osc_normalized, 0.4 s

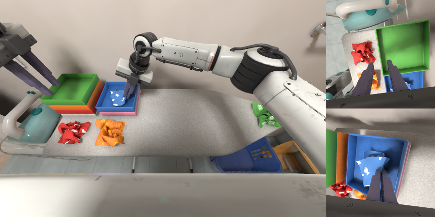R 493 175 956, 0 48 -88, 1 -88 -48, 4. L 420 390 1078, 0 0 -100, 100 -1 0, 36. Base. Head 0 55. Camera 142 0 1344, 57 0 -82, 0 -100 0

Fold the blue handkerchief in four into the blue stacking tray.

[-0.002, -0.021, -0.010, 0.000, 0.000, 0.000, 1.00, 0.000, 0.000, 0.000, 0.000, 0.000, 0.000, 0.44, 0.000, 0.000, 0.000, 0.000, 0.000]
